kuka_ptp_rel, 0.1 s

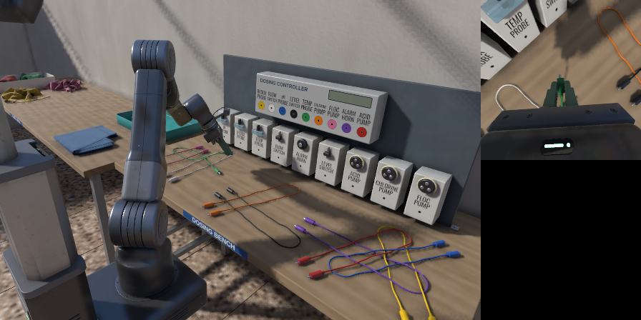R joints -41 40 83 -38 59 103, 584 233 87, 39 -36 -85, -65 -76 2, 13. Torso joints 395. Base. Camera -241 -637 615, 65 63 -43, 70 -71 1

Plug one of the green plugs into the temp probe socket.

PTP_REL {A1 2.36, A2 -0.53, A3 1.24, A4 -0.92, A5 -6.42, A6 -8.08}
GRIP(0.0)
